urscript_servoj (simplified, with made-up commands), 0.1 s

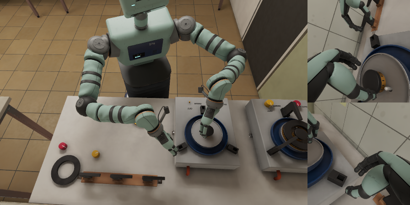R joints 83 42 -49 89 80 -80 85, 643 -25 934, -3 39 -92, 99 10 1, 35, tips 13 16 105, 18 63 106, 4 63 105. L joints 81 55 -44 98 92 -87 29, 623 136 953, 20 17 -96, -66 75 0, 61, tips 13 -2 104, 18 -76 105, 3 -76 105. Torso joints 155. Base. Camera 851 -150 1673, -50 12 -85, 29 96 -4
right: servoj([1.4518, 0.7247, -0.8472, 1.5557, 1.4029, -1.3931, 1.4920])
right: rq_move(145)
right: set_thumb([0.013, 0.016, 0.105])
right: set_index([0.018, 0.063, 0.106])
right: set_middle([0.004, 0.063, 0.105])
left: servoj([1.4169, 0.9521, -0.7753, 1.7082, 1.5981, -1.5157, 0.4988])
left: rq_move(62)
left: set_thumb([0.013, -0.002, 0.104])
left: set_index([0.018, -0.076, 0.105])
left: set_middle([0.003, -0.076, 0.105])
set_torso([0.155])
set_base([0.000, 0.000, 0.0000])

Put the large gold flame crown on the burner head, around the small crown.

right: servoj([1.3480, 0.8601, -0.8406, 1.7407, 1.3821, -1.3925, 1.5675])
right: rq_move(144)
right: set_thumb([0.013, 0.015, 0.105])
right: set_middle([0.004, 0.064, 0.105])
left: servoj([1.4596, 0.9194, -0.8158, 1.7463, 1.5927, -1.5631, 0.7229])
set_base([0.000, 0.000, 0.0003])
